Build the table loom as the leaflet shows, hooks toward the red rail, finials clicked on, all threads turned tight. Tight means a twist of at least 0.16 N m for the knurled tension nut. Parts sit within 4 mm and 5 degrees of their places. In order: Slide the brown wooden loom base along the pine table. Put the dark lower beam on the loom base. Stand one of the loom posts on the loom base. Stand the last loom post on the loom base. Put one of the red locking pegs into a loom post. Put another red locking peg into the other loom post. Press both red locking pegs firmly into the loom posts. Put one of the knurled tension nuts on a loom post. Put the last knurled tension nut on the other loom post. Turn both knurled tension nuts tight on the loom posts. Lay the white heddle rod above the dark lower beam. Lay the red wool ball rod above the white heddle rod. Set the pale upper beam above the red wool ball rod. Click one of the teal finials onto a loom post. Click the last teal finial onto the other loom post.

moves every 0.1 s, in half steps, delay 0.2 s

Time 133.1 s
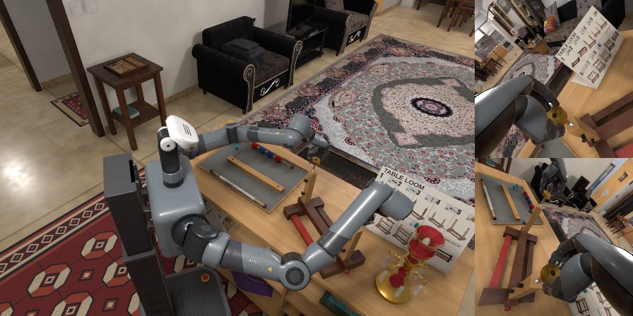C542 R616721417500600500511500599031t517523623i526571624m506570624r486543556e545719364 L588722493500600500407500463031t517477623i526429624m506429624r487458557e500718530

R497510499 L498512501
R498512501 L500512500
R500512500 L500512500
R500512500 L499512498
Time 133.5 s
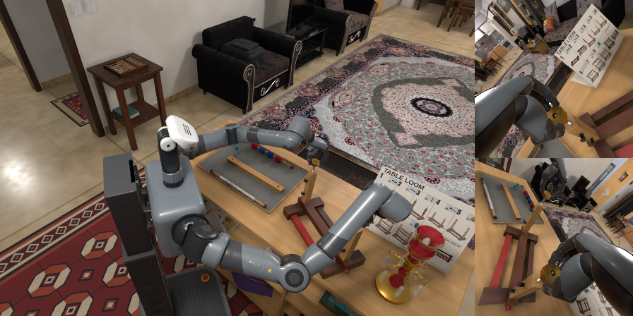C542 R616724417500600500511500599031t517523623i526571624m506570624r486543556e545721363 L588724493500600500407500463031t517477623i526429624m506429624r487458557e499720531

R498512501 L497510499
R497510499 L498510501
R497510499 L498512501
R498512501 L498512501
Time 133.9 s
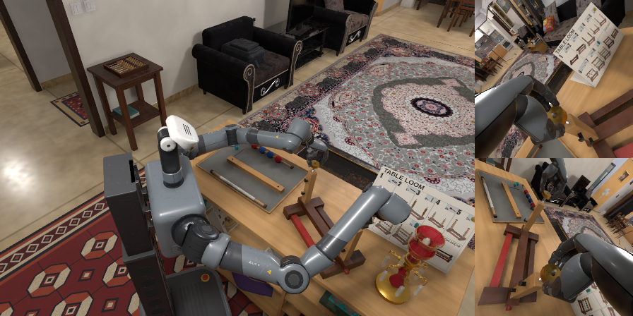C542 R616726417500600500511500599031t517523623i526571624m506570624r486543556e545722363 L588727493500600500407500463031t517477623i526429624m506429624r487458557e499721531

R500512500 L500512500
R500510500 L500512500
R497510499 L498512501
R497512499 L498512501
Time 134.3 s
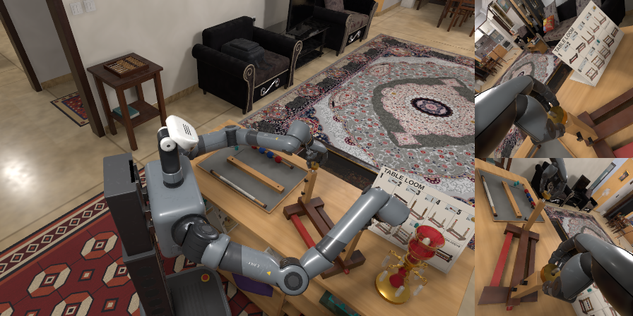C542 R616728417500600500511500599031t517523623i526571624m506570624r486543556e544724362 L588729493500600500407500463031t517477623i526429624m506429624r487458557e499723531

R499512498 L498512501
R500512500 L500512500
R498510501 L500512500e499496503
R498510501 L499512498e499494503
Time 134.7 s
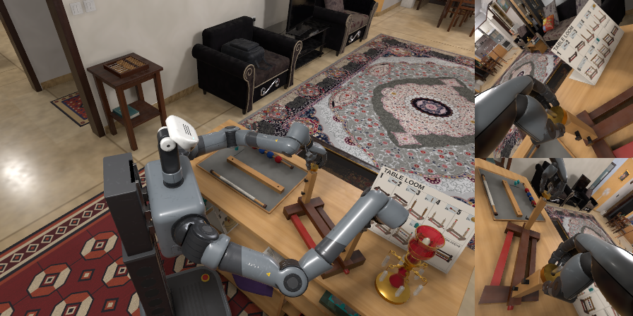C542 R616731417500600500511500599031t517523623i526571624m506570624r486543556e544725362 L588732493500600500407500463031t517477623i526429624m506429624r487458557e498724531

R498510501 L497510499
R498510501 L498508501
hold
hold
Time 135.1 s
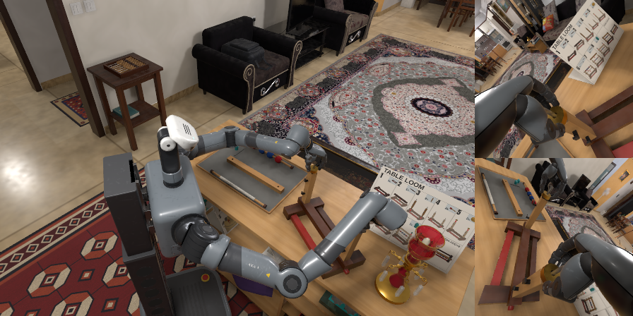C542 R616733417500600500511500599031t517523623i526571624m506570624r486543556e544726361 L588734493500600500407500463031t517477623i526429624m506429624r487458557e497724532

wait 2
R500504500500522500500 L502504499500524500500
R498506501500548500500 L502504499500552500500
R498506501500572500500 L501506502500578500500
R499506503500590500500 L501506502500596500500
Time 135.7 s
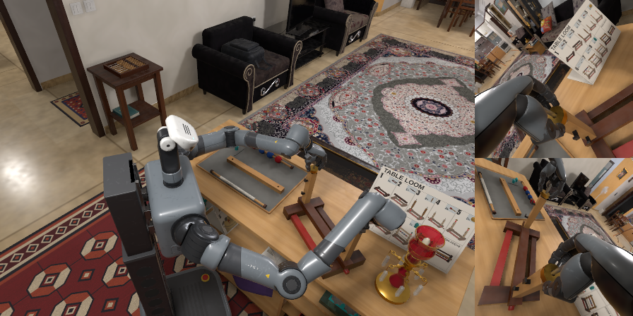C542 R616733417500600500523500597031t517523623i526571624m506570624r486543556e542729358 L588734493500600501403500475031t517477623i526429624m506429624r487458557e495725534

R499508503501598502500 L501506502500606500500
R501508502501598502500 L501504502498608501500
R503508503500598500500 L501504504498606501500
R503508503498596501500t503521494i499489498m500490497 L503506501498602501500t503480495i499511498m500510497r500499499
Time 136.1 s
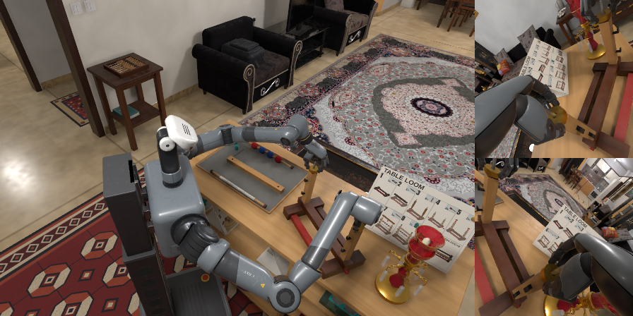C542 R615733417500600500578500562031t517523623i526571624m506570624r486543556e538734352 L588734493500600501411499546031t517477623i526429624m506429624r487458557e494724536

R501508502500580500500t501507498i500496499m500497499 L503506501500588500500t501493499i500504499m500503499r500499500
R501508502500556500500t500499500i500501500m500501500 L502506499500562500500t500501500i500499500m500499500r500501500
R501508502498510501500t500499500i500501500m500501500 L500504500501512502500t499501500i500499500r500501501
R500508500498462501500t500499500i500502500m500502500 L500504500501462502500t499501500i500498500m500498500
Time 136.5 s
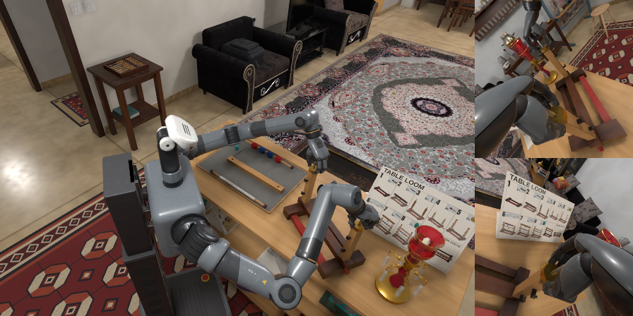C542 R616733417501600501600499503032t517522623i526571624m506571624r486543556e540734357 L588734493501600501461500592033t518478623i526429624m506429624r486457557e501718528

R499506498501426502500t500498500i500502500m500502500 L500504500500426500500t500502500i500498500m500498500
R497500499500406500500t500494500i501506500m500506500r500499502 L500502500500406500500t500506500i501494500m500494500r500500501
R499498496500400500500t500493500i501506500m500506500r500498506 L499502498500398500500m500495500r500501505
R501500497502398499500t500496500i500504500r500497506 L499502498499396498500t500504500m500497500r500501505
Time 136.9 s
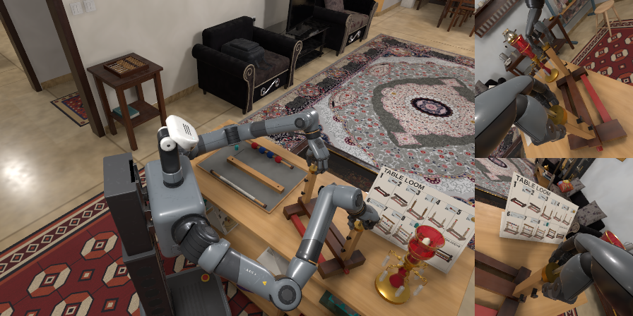C542 R616734417500600500593501537037t517520623i526574624m506574624r486543556e538734353 L588734493499600501432499574038t517480623i526426625m506426624r487458557e495723535

R502500499502396499500i500501500m500501500r500498507 L501504497499396498500t500501500i500499500r500501506
R502500499502396499500t500505500i500497500m500498500r500499506 L501504497500398500500t500496500i500503500m500502500r500501505
R502500499502398499500t500506500i500495500m500496500 L502502499500398500500t500494500i500505500m500504500
R502500499502400499500m500496500 L502502499502400499500m500504500r500500502
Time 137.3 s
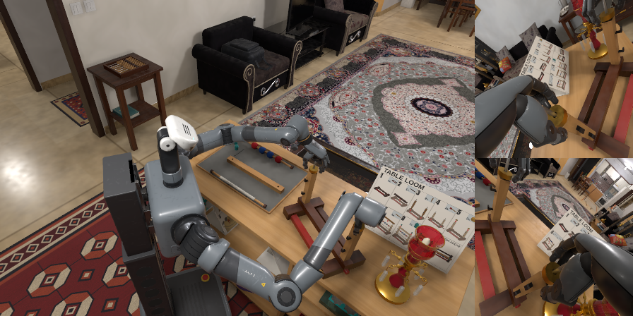C542 R616734417500600499540501592047t517515623i526579624m506579624r487540564e541729357 L588734493499600500400499504046t517485623i526422625m506422624r487459564e494724536

R502502499500416500500t500504500i500496500m500496500 L502500499502416499500t500496500i500505500m500504500
R500502500500442500500i500496500m500496500 L499502498503440501500t500496500i500504500m500504500e531480463
R500500500499492498500t500503500i500496500m500496500 L498502501501490502500t500498500i500501500m500501500
R497500499497538499500t501504500i500498500m500499500 L498500501501538502500t501488498i500504499m500504499r500500498
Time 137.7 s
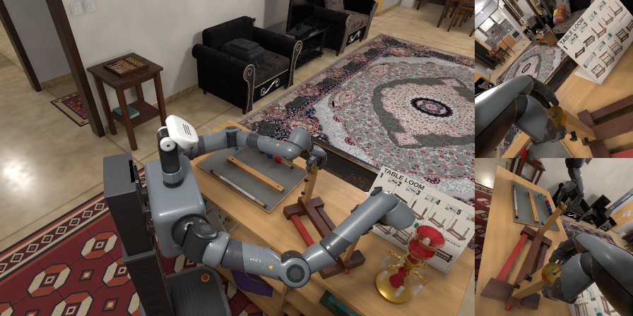C542 R616734417500600501473499596036t517521623i526574625m506574624r487540567e547717371 L589734493501600500419500441036t517479624i526427625m506427624r487460566e501722528

R497502497498574501500t502515497i500494499m500495499r500500498 L497502499501574502500t502478494i499509498m500508497r500500497
R498502501500594500500t503525493i499489497m500490496r500500497 L498502501500594500500t502475492i499512497m500511496
R498502501500602500500t503525493i499488497m500489496 L497502503500602500500t501476493i499513497m500513496r500500497
R497502503502604499500i499486497m500488496r500500497 L499500503498604501500t501479494m500512497r500500497
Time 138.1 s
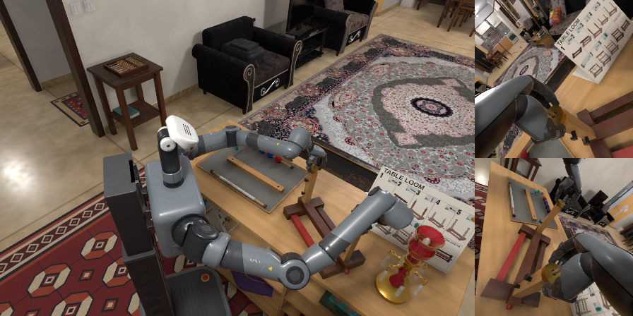C542 R616734417500600499508501600033t516523623i526573625m506572624r487540566e543727360 L589734493499600501404499471031t518476623i526428624m506428624r487460564e495724535

R497502503502602499500t503522494i499487497m500489497r500500497 L499500503498604501500t501481495i499512498m500511497
R499502503500602500500t503521495 L499500503498604501500t501482495i499510498m500510497r500500497
R501502502500602500500t503519495i499489498m500491498r500500497 L501500502498604501500t501485496i499508498m500508498
R501502502500600500500t502514497i499492498m500493498 L501502502497602499500t500489498i500506499m500505499
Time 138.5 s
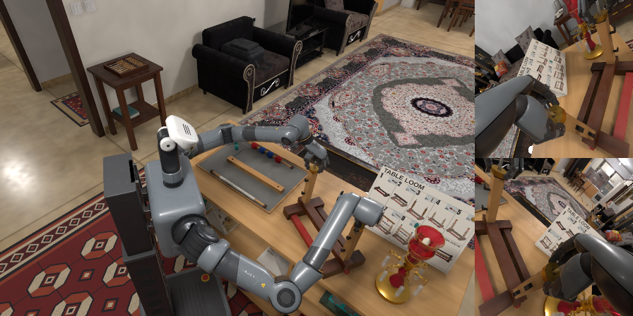C542 R616734417500600500576500565031t516523623i526572624m506571624r487540562e538732351 L588734493499600501412499547031t517476623i526429624m506428624r487460561e494723537

R501502502500584500500t501505499i500497499m500498499r500500501 L500500500497586499500t500496500i500502500m500502500r500500501
R501502502500558500500t500499500i500501500m500501500 L499500498500560500500t500500499i500499500m500499500
R500502500500510500500t500499500 L499500498500512500500t500501500i500499500m500499500
R499502498498462501500t500499500i500502500m500502500 L500502500500464500500t500501500i500498500m500498500r500500501
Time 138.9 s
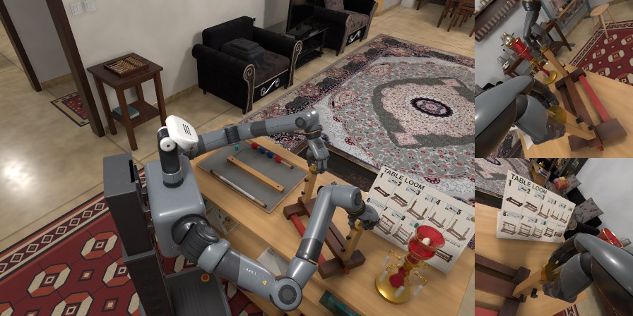C542 R616734418501600500600499503033t516522623i526572624m506572624r487540561e540733356 L588734493500600500461500592033t517478624i526428625m506428624r487460560e501718529

R497502499498426501500t500499500i500503500m500502500 L498502501500426500500t500501500i500498500m500498500
R497500499500406500500t500495500i501505500m500505500r500500501 L497502499500404500500t500506500i501494500m500495500r500500501e456514548
R499502498502398499500r500500503 L499502498500398500500m500495500r500500503
R501502497502398499500t501496500i500502500r500500504 L501502497500398500500t500504500i500497500m500497500r500500504
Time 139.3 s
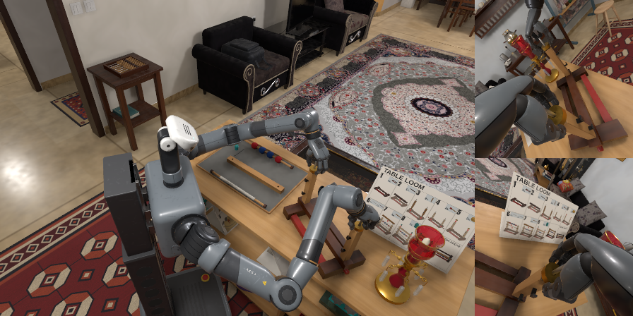C542 R616734417500600499593500537038t516520623i526575624m506574624r487540562e538733352 L588734493500600501432499573037t517480623i526426625m506425624r487460561e494722536

R501502497500398500500 L501502497499398498500r500500504
R502502499500396500500t501504500i500498500m500498500r500500502 L501502497499398498500t500496500i500503500m500503500r500500503
R502500499502396499500t500506500i500495500m500496500 L502502499500396500500t500494500i500505500m500505500
R502500499502400499500m500496500 L502502499500400500500m500505500
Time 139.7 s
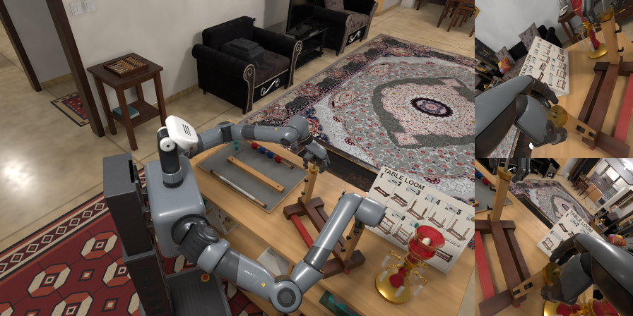C542 R616734417500600499540501592045t517516623i526578624m506578624r487540566e541728356 L588734493500600501400500505046t517484623i526422625m506422625r487460565e493722537

R502500499500416500500t500504500i500495500m500496500 L501502497500416500500t500496500i500505500m500505500
R500502500500442500500t500499500i500501500m500499500 L499504498501440502500t500499500i500501500m500501500
R498502501500492500500t501509498i500496499m500497499r500500499 L498502501503490501500t501488498i500506499m500505499r500500499
R498500501498538501500t502520495i499491498m500492497r500500497 L498502501503538501500t502477494i499510498m500509497r500500497
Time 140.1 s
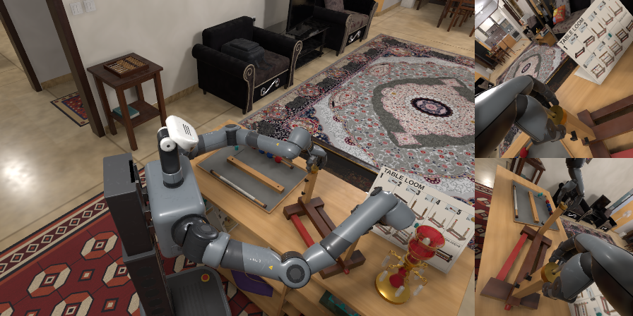C542 R616734417500600501473499596035t517522623i526574625m506573624r487540566e547717371 L589734493500600500419500441036t517479624i526427625m506427625r487460566e501721528

R497502499498574501500t502527492i499486497m500488496 L498502501501572502500t503473492i499513497m500512496
R497500499500594500500r500500497 L498502501498594501500t502476493r500500497e462498546
R496500501500602500500t503525493i499485497m500487497r500500497 L496500501498602501500i499514497m500512496r500500497
R497502503500604500500t504523493i499486497m500488497 L497500503500604500500t501479495i499513498m500511497
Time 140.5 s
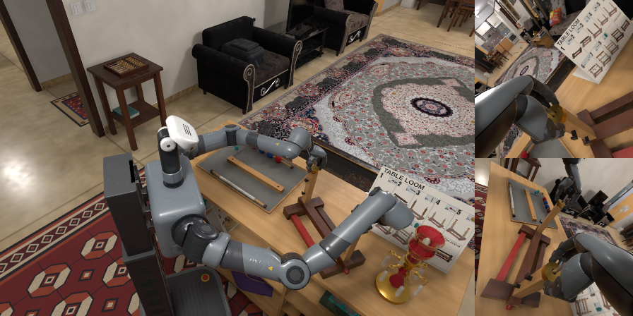C542 R616734417500600499508501600031t516525623i526573624m506572623r487540564e543726359 L589734493499600501404500471032t517476623i526427625m506428624r487460564e495722536

R499502503500602500500t504522494i499487498m500489497r500500497 L499502503498604501500t501481495i499512498m500510497r500500497
R499502503500602500500t504519495i499490498m500492497r500500497 L501500502498604501500t501483496i499509498m500508498r500500497
R499502503500602500500t503516496i499492498m500493498 L501500502498604501500t501486497i499507498m500506498
R501502502500600500500t502511498i500494499m500495499 L500502500498602501500t501491498i500505499m500504499
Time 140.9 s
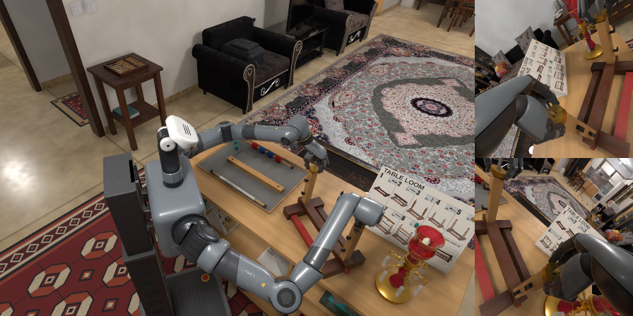C542 R616734417500600500576501565031t516524623i526572625m506571624r487540560e538731350 L588734493499600501412499547032t517477623i526428625m506429624r487460560e493722538

R501502502500584500500t500504500i500498500m500498500r500500501 L500500500498586501500t500497500i500502500m500502500r500500501
R501502502500558500500t499500500i500501500m500501500 L499500498498560501500t499500500i500500501m500499500
R500502500498510501500t500499500i500501500m500501500 L499500498500510500500t499501500i500499500
R499504498498464501500i500502500m500502500 L499502498500462500500t500501500i500498500m500498500
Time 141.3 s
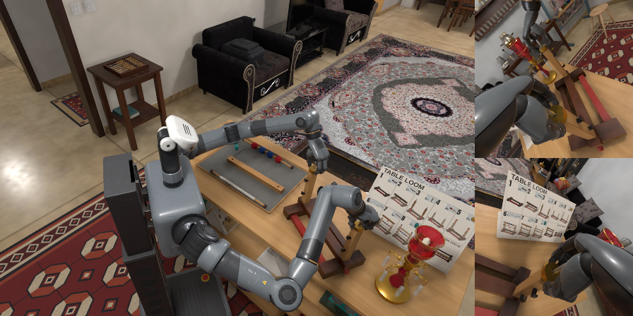C542 R616734418501600501600499503033t516523624i526573625m506572624r487540559e540731355 L589734493500600501461499592034t517478624i526427625m506429625r487460559e501717529

R497502499500428500500t501498500i500502500m500502500 L498502501500426500500t500502500i500498500m500497500
R497502499500406500500t500494500i501505500m500506500r500500501 L498502501500406500500t500506500i501495500m500494500r500500501
R499502498500398500500t500493500i500504500m500506500r500500504 L499502498500398500500t500505500m500496500r500500504
R500502496500396500500i500502500m500504500r500500505 L499504496500396500500i500497500r500500505
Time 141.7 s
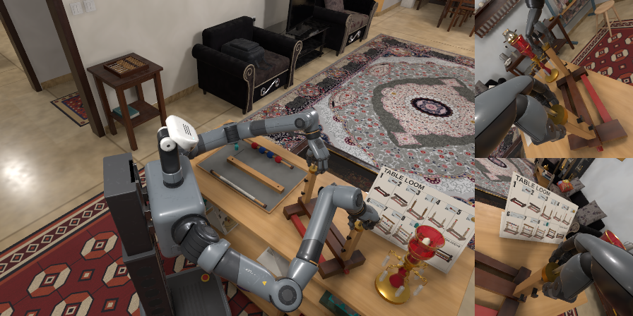C542 R616734418500600500593500536037t516521624i526575625m506575624r487540560e538731350 L588734493499600501433499574038t517480624i526425625m506426625r487460560e494721537

R503500497502396499500t501498500m500500501r500500505 L501504497500398500500m500499500r500500505
R502502499502396499500t501505500i500497500m500497500r500500504 L502502499499398498500t500495500i500503500m500503500r500500504
R502502499500398500500t501506500i500495500m500495500 L502502499501396497500t500494500i499506500m500505500r500500502
R502502499500402500500m500494500 L502502499502400499500t500494500
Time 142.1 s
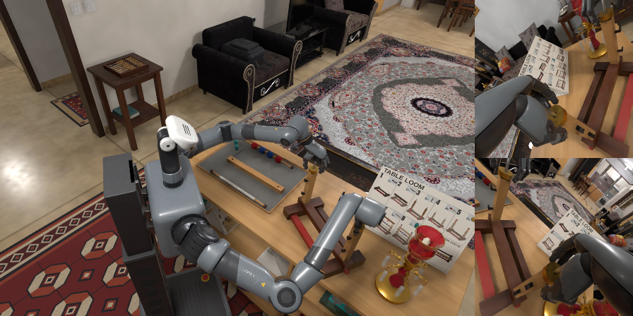C542 R616734417500600499540500592047t516515624i526578625m506579625r487540565e541727355 L588734493499600500400499505046t517485624i526421625m506422625r487460565e493721538

R502500499500416500500t500504500i500495500m500495500 L501502497500416500500t500495500i499506500m500505500
R500500500500438500500t499500500i500499500m500499500 L500502500501436502500t501494499i500503499m500502499r500500499
R498500501500468500500t500507499i500497500m500497499r500500499 L498502501501466502500t502484496i499507498m500506498r500500497
Rt501518496i499492498m500492497r500500497 Lt503476493i499510497m500510496
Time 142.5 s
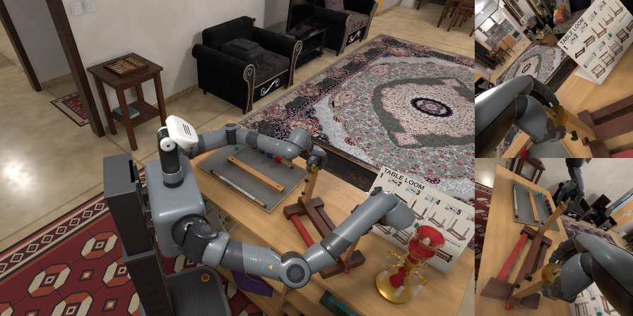C542 R616734417500600500473500596036t517521624i526573625m506573625r487540567e547716371 L589734493501600500420500441035t516479624i526428625m506428625r487460567e501720529

Rt502527492i499487497m500488496 L498500501503498501500t502480495i499509498m500509497r500500497
R500502500499500498500t502524493r500500497 L500500500t502480495i499511498m500511497r500500497
Ri499487497m500488496r500500497 L500500500500500500500t502482496m500510498r500500497
R497500499500500500500t502521495m500488497r500500497 Lt502483496i499510498m500509498r500500497
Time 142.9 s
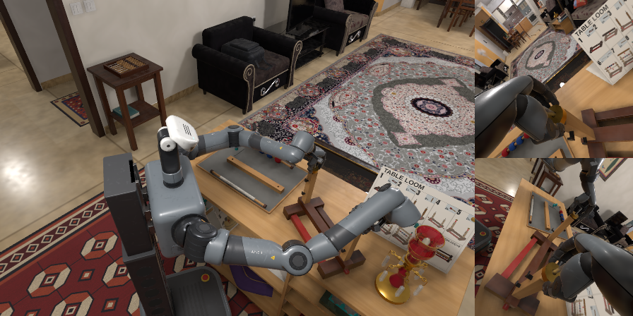C542 R616734417500600500464500593032t517524623i526572624m506572624r487540564e548715373 L589734493500600501426501433031t516476623i526428624m506428624r487460563e502720527

R497500499500504500500t502518496i499489498m500490498r500500497 L498500501500504500500t502486497i499508499m500507498r500500497
R500500500500524500500t502516496i499490498m500491498r500500497 L499500498500524500500t502488498i500506499m500505499e489492517
R500500500500548500500t502514497i499493499m500493498 L497500499500548500500t502490498i500505499r500499498
R496500500500574500500t501512498i500494499m500494498r500501497 L496500501500574500500t501492498m500504499r500499498
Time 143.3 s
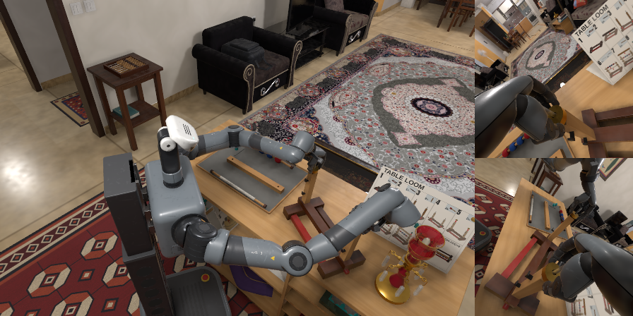C542 R616734417500600500468500595032t517523623i526571624m506571625r487540561e547717370 L589734493500600501423500436032t516477623i526429625m506429624r487460559e501720529

R496500500500594500500t501510498i500495499m500495498 L496500501499594503500t500493499i500504499m500503499
R496500501500602500500t501509498m500496499 L498502501498604501500r500499499
R496500501500604500500t502508498i500496499r500501499 L498502501497604499500t500491498
R499502503503602501500 L499500503498602501500t500490498i500504499m500504499r500498499
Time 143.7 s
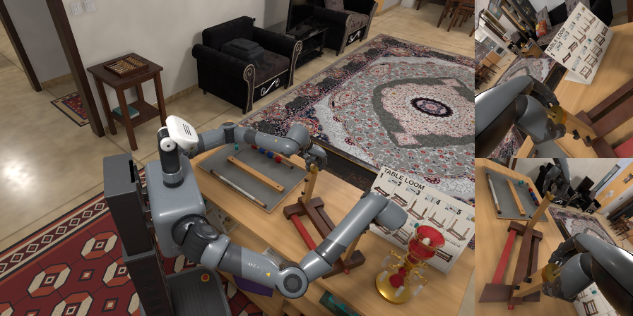C542 R616734417500600499527501596033t516522624i526571625m506572624r487541557e541727354 L588734493499600501400499490033t517478624i526429625m506429624r487459557e493722538

R499502503503602501500t502510498i500495499r500502499 L499500503500604500500
R499502503500602500500t502513498i500494499m500494498 L501500502498604501500t500489498i500506499
R501502502500600500500t501511498i500495499m500495498 L501500502498600501500t500492499i500504500m500504499
R501502502500584500500t500503500i500498500m500498500r500499500 L500500500497586499500t500497500i500501500m500501500
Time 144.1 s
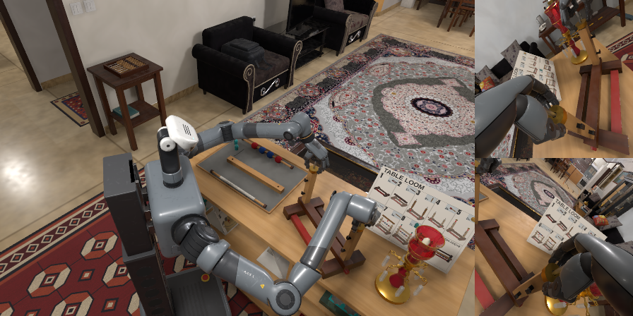C542 R616734417500600500587500549033t517522623i526571624m506572625r486543556e538730350 L588735493500600502423499563032t517478624i526428624m506429624r486457556e495720536

R500500500498558501500t500499500i500501500m500501500 L499500498498560501500t500501500i500499500m500499500
R499500498498510501500t500498500i500502500m500501500 L497500499500510500500t500501500
R498502501500464500500t501498500i500502500m500502500 L497500499500462500500t500502500i500498500m500498500
R496502500500428500500t500498500i500503500m500503500 L497500499501426502500t500502500i500497500m500497500e460508547
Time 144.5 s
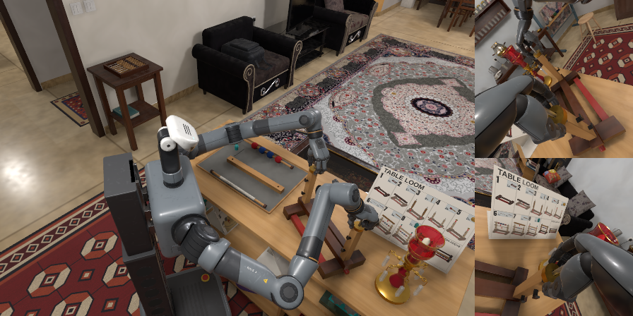C542 R616734418501600500600499499035t516521624i526572625m506573625r487542556e540730354 L589734493500600500466500594035t518479624i526427625m506428625r486457556e500717530

R497500497498406501500t500495500i500504500m500505500r500499502 L497502499500406500500t500505500i501495500m500495500r500501502
R500500496500398500500t500496500r500499505 L499504498500398500500r500501505
R501502497503396501500r500498506 L501504497500398500500i500498500r500501505
R501502497501396502500i500501500r500499506 L501504497499398498500r500501505
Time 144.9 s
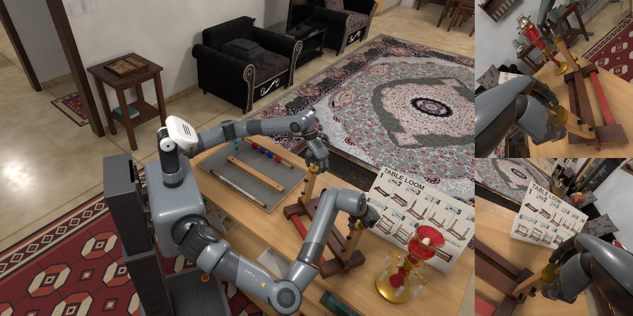C542 R615733417500600499584500554043t517517624i526576625m506577625r487541557e538730349 L588734493499600501419499559042t517482624i526423625m506424625r486457557e492720539

R504502499502396499500t500504500i500497500m500497500r500500506 L501502497499396498500t500495500i500503500m500503500r500502506
R503502501502396499500t500506500i500495500m500495500 L502502499500396500500t500494500i500505500m500505500r500502505
R502502499500400500500m500495500 L502502499502400499500i500505500m500505500
R500502500500418500500t500505500i500495500m500495500r500500501 L502502499502416499500t500496500i500505500m500505500
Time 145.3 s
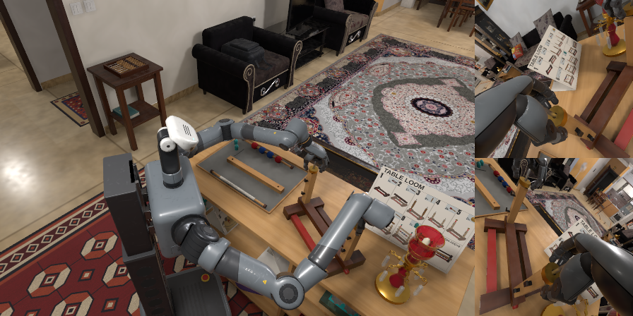C542 R616734417500600500521500598042t517517624i526576625m506577625r487540565e543724359 L588734493500600500401500485042t517482624i526423625m506424625r487459565e495719537

R500500500500442500500i500499500m500499500 L500502500503440501500t500496499i500502499m500502499
R498500501499490498500t501513497i500494498m500495498r500500498 L498502501501490502500t501486497i500506499m500505498r500499498
R498500501499538498500t502522494i499489498m500491497r500500497 L497502499501538502500t502477494i499510498m500509497r500500497
R497500497498574501500t502522493i499488497m500490496 L496500501501574502500t502477494i499511498m500510497
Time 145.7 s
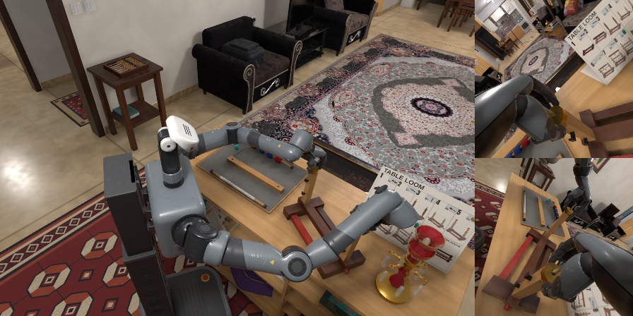C542 R616734417500600500469500595035t517521624i526573625m506572625r487540567e547717370 L589734493500600500422500437034t517479624i526427624m506428624r487460566e500718530

R496500500500594500500t502521494i499487497m500489496r500500497 L497500499500594500500i499512497m500511497r500500497
R496500501500602500500t502519495i499487497m500490497r500500497 L497500503500602500500t502480495i499512498m500510498r500500497
R497500503500604500500t502518496i499488498 L497500503498604501500t501482496i499510498m500508498
R499500503502604499500t502517496i499489498m500491498r500500497 L499502503498604501500t501484496i499509498r500500497
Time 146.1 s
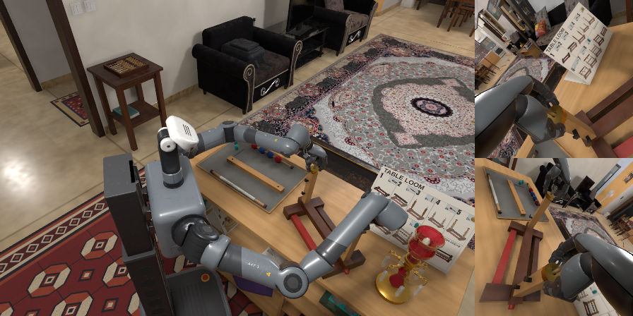C542 R616734417500600499527501596031t516524623i526572624m506571624r487540563e541727354 L589735493499600501400499490031t517476623i526428624m506429624r487460563e493720538

R499502503502602499500t502516496i499491498m500493498 L501502502498604501500t501486497i499507499m500506498
R499502503500602500500t503514497i499492499m500494499r500500497 L501500502498604501500t501489498i500506499m500505499r500499497
R501502502500600500500t502510498i500495499m500496499 L500500500498602501500t500492498i500504499m500503499
R501502502500584500500t501503500i500498500m500499500r500500501 L500502500498586501500t500497500i500502500m500501500r500500501
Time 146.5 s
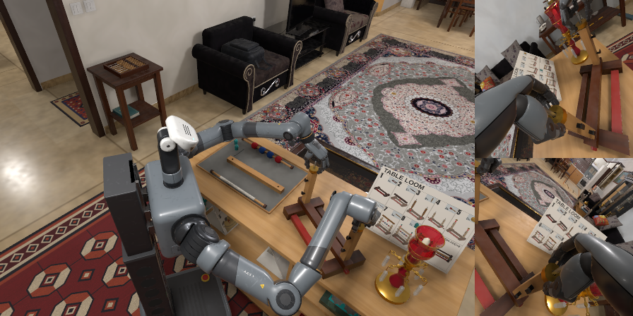C542 R616734417500600500587500549032t516523623i526571625m506571624r487540560e538729349 L588735493499600501423499563032t517477624i526428625m506429624r487460559e494719537

R501502502498558501500t499500500i500500499m500500499 L499500498498560501500t499500500i500500499m500499500
R500502500498510501500t500499500i500501500m500501500 L497500499500510500500t500501500i500499500m500499500
R497502499498464501500t500499500i500502500m500502500 L498502501500462500500t500501500i500498500m500498500e477502530
R496502500500428500500t500498500i500503500m500503500 L498502501500426500500t500502500i500498501m500498500
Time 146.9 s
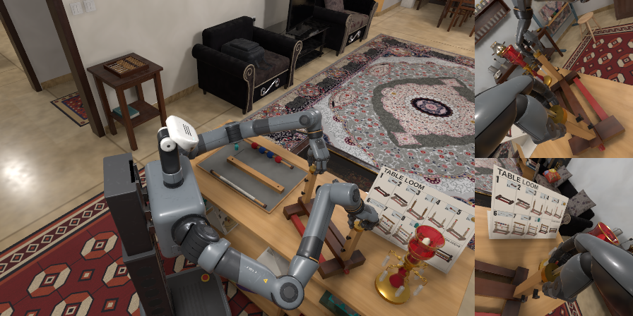C542 R616734418500600500600500499034t515521624i526572624m506572624r487540560e540729353 L589734493500600500465500594035t518479624i526427624m506428625r487459560e500717530

R497500499500406500500t500494500i500505500m500506500r500500501 L497500499500406500500t500506500i501494500m500495500r500500501
R500502496500398500500r500500504 L499502496500398500500i500495500r500501504
R501500497502396499500t501496500r500500505 L500504496500398500500t500504500i500498500r500500505
R501500497502396499500t501499500m500501500 L501504497499398498500r500500505
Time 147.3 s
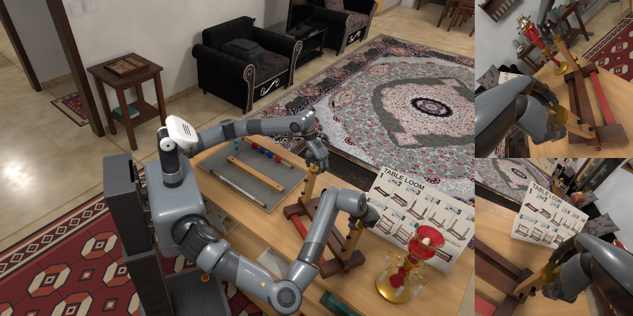C542 R615734417500600499585501553042t516518624i526577625m506576624r487540561e538729349 L588734493499600501419499559042t517482624i526423625m506424625r487459560e492719539

R502502499502396499500t501505500i500497500m500498500r500500503 L502502499499398498500t500495500i500503500m500503500r500500504
R502502499502398499500t500506500i500495500m500496500 L502502499500396500500t500493500i500505500m500505500r500500502
R502502499500400500500m500496500 L502502499500398500500i499505500m500505500
R502500499500416500500t500505500i500495500m500496500 L501502497502416499500t500495500i499505500m500505500
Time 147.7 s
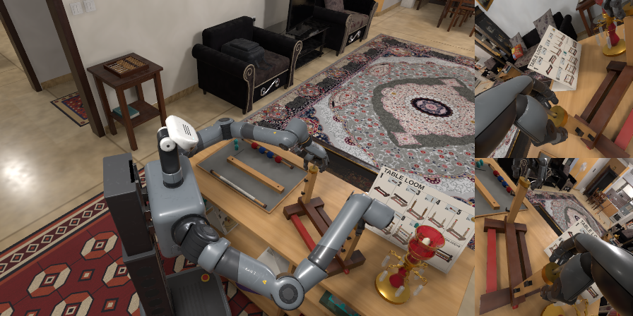C542 R616734417500600500521500598043t517517624i526577625m506577624r487540566e543724358 L588734493500600500401500485043t517483624i526423625m506424625r487460566e494718537

R501500502500442500500i500501500m500496500 L500502500503442501500t500497499i500502499m500501499
R498502501499490498500t500503499i500498500m500499500 L498502501501490502500t501488497i500505499m500505498r500500498
R497502499497538499500t501514497i499493499m500495499r500500498 L497502499501538502500t502479494i499509498m500508497r500500497
R497502497498574501500t502524493i499488497m500490496r500500497 L497502499501572502500t502478494i499511498m500510497
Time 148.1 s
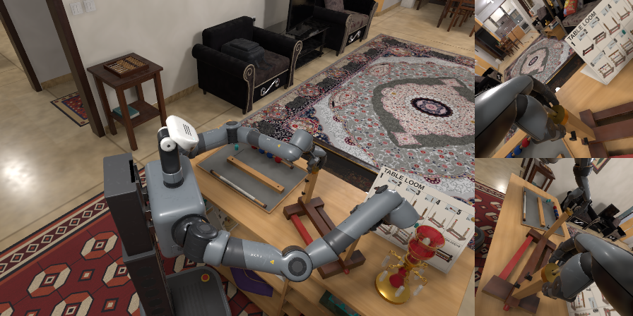C542 R616734417500600501469499595035t517522624i526573625m506573624r487540566e547716369 L589734493500600500422500438035t516479624i526427625m506428624r487460567e500717531

R498500501500594500500t502521494m500490497 L498502501500594500500t502478494i499513497m500510497r500500497e461500544
R498500501500602500500t503521494m500490497r500500497 L498502501500602500500t502480494r500500497
R497500503502602499500t503519495i499490498m500491497r500500497 L498502501498602501500t502481495i499512498m500509498
R497502503502604499500t503517495i499491498m500492497 L499500503498604501500t502482496i499511498m500508498r500500497
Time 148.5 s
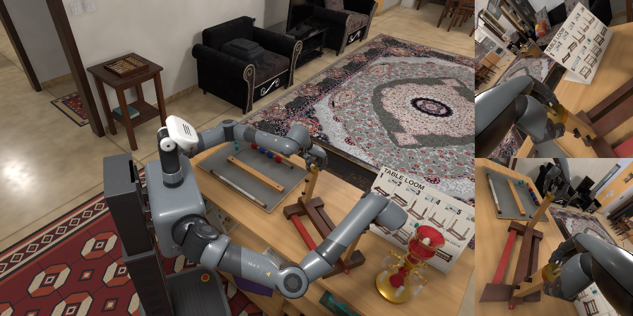C542 R616734417500600499527501596031t516524623i526572624m506572624r487540564e541726353 L589735493499600501400500490031t517476623i526427624m506430624r487460563e492718539

R499502503500602500500t503516496m500492498r500500497 L499500503498604501500t502483496m500507498
R499502503500602500500t503515496i499492498m500493498 L498502501498604501500t502484496i499510498m500506498r500500497
R501502502500600500500t502511498i500494499m500495499 L501502502498602501500t501489498i500506499m500504499
R501502502500584500500t500504500i500498500m500498500r500500501 L500500500498584501500t500496500i500502500m500501500r500500501
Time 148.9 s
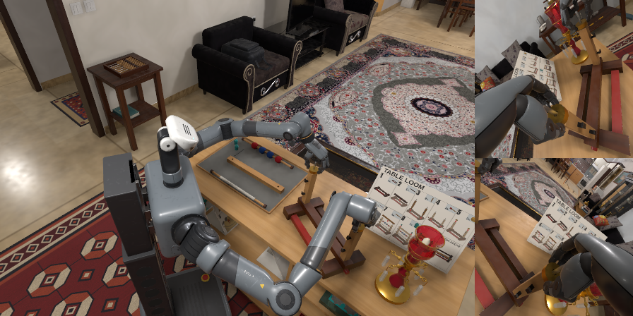C542 R616734417500600499587500550031t516524623i526572624m506572624r487540560e537728348 L588735493500600501423499564031t517476623i526427624m506430624r487460560e494718537

R503502501500560500500t500499500i500501500m500501500 L499500498500558500500t499500500i500499500m500499500
R500502500500512500500t500499500 L499502498500510500500t500501500m500499500
R497502499498464501500t501499500i500502500m500502500r500500501e493490481 L499502498500464500500t500501500i500498500m500498500
R497502497498426501500t500499500i500503500m500503500 L498502501502426499500t500502500i500497500m500497500
